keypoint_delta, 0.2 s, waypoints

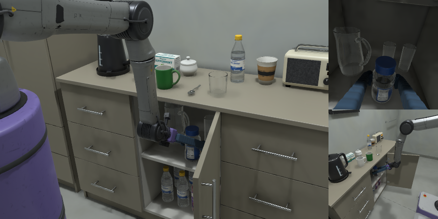R 84 864 1475, 42 58 70, 86 0 -51, 79. Camera 1386, -2 42 91, 100 6 0

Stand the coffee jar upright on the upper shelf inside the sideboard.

R499500500471500518531500482
